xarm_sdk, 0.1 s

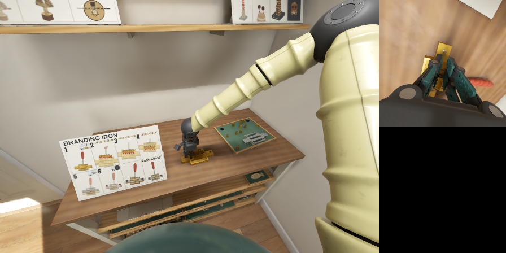R 600 49 74, 16 6 -98, 92 36 17, 12. Base. Camera 135 6 663, 77 6 -64, 7 -100 0
arm.set_servo_cartesian([600.4, 49.1, 73.9, 170.0, 0.1, 111.4])
arm.set_gripper_position(91)
base.move(0.0, 0.0, 0.0)

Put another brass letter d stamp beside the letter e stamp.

arm.set_servo_cartesian([600.5, 49.8, 69.7, 170.0, 0.0, 111.9])
arm.set_gripper_position(1)
